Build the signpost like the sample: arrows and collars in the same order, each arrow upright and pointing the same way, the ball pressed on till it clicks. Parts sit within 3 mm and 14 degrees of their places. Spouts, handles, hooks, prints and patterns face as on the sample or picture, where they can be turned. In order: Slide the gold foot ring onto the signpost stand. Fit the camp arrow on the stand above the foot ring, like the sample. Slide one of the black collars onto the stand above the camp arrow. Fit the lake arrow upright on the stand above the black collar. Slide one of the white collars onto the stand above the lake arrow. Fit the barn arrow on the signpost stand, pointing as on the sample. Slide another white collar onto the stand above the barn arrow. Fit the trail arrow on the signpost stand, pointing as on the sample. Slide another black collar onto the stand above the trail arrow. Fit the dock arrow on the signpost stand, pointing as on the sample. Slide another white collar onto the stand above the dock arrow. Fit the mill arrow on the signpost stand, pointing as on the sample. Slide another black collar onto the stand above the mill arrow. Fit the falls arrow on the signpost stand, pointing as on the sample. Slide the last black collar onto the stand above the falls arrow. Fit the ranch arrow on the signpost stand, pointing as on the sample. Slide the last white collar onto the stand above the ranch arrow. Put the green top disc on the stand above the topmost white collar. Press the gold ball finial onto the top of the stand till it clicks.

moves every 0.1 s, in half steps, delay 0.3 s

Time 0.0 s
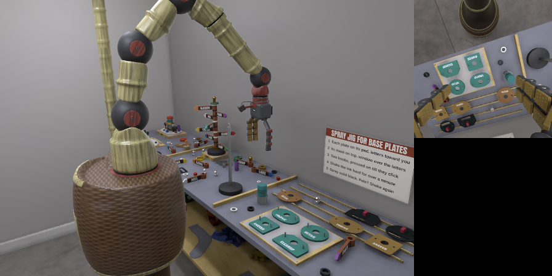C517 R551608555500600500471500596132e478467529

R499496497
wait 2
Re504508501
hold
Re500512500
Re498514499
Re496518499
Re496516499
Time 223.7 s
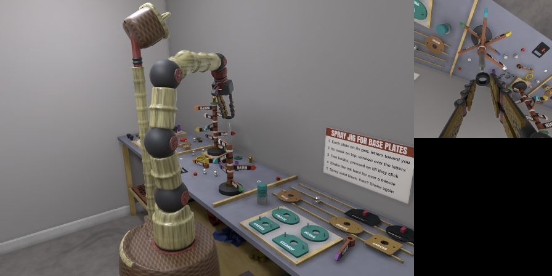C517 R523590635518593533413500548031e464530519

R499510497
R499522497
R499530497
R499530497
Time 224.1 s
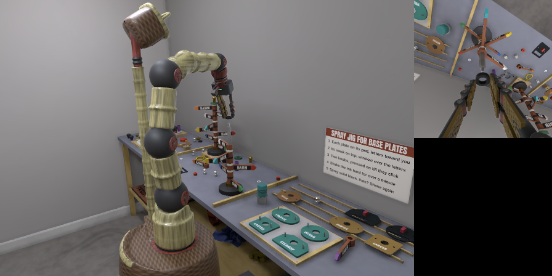C517 R523590634518593533413500548031e464530518

R499530496
R499528496
R497526497
R497528497
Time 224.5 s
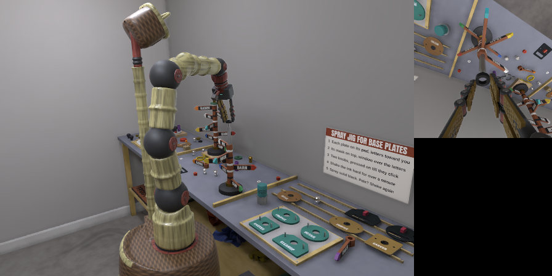C517 R523597635518593533413500548031e464531518

R499538497
R499548497
R499562497
R499568497
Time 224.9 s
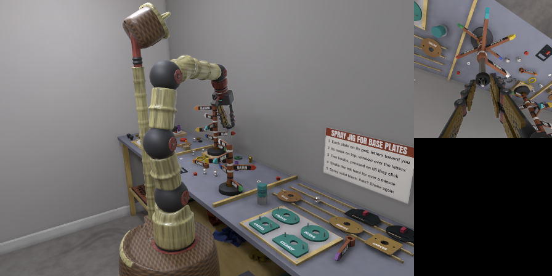C517 R523604634518593533413500549031e464531519

R497560495
R497544495
R499526496
R499516497500500500515
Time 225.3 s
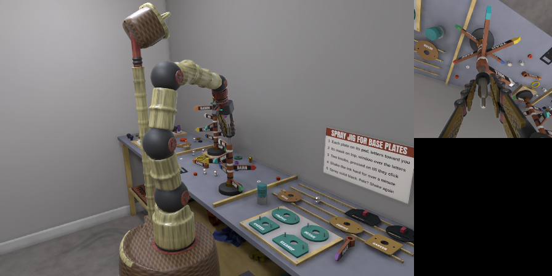C517 R524618635518593533413500549031e465532521

R499506497
hold
hold
hold
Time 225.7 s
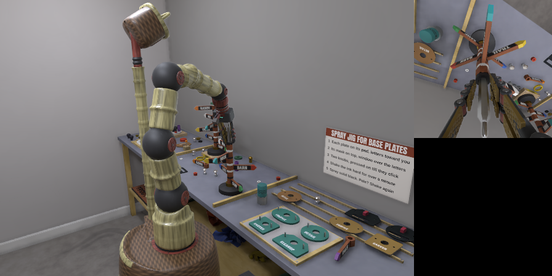C517 R524624635518593533413500549031e465533522

hold
hold
hold
hold
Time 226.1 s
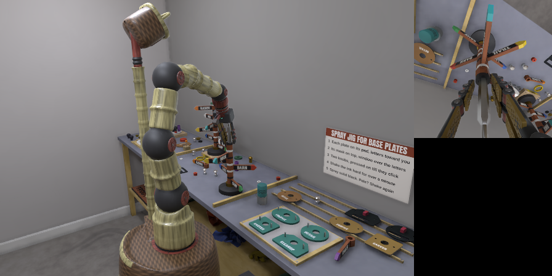C517 R524624634518593533413500549045e465533522

hold
R492486485
R487472469
R482454442
R484446417
R501458402500502500500
